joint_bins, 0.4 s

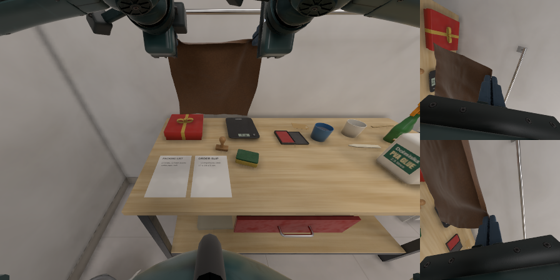R joints 125 38 -87 113 56 -83 -14, 524 -114 1201, 95 2 -32, 32 1 95, 2. L joints 123 31 -84 111 54 -89 -12, 523 88 1202, 95 2 -32, 32 0 95, 2. Torso joints 276. Base. Head 0 38. Camera 115 0 1216, 79 0 -62, 0 -100 0

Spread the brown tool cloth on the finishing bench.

129 128 130 127 177 113 123 7 123 125 138 125 176 108 126 7 128 128 128 128 128 128
